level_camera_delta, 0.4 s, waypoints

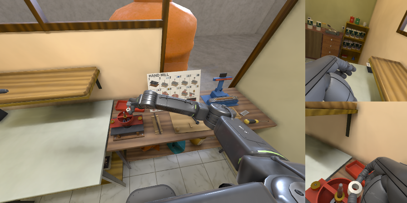R -139 460 372, -47 87 -17, -34 0 94, 10, tips 15 23 91, 15 53 92, 5 38 54, -9 35 49, -18 33 45. L -467 186 198, -37 56 74, 90 0 44, 81, tips 13 10 103, 18 -89 104, 3 -89 105, -11 -90 102, -24 -88 86. Base. Head -9 46. Camera 667, 0 72 70, 100 0 0

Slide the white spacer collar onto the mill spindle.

R467503495500493501490t500502498i501494497m500500500r500500500l500500500 L500500500 B500500500
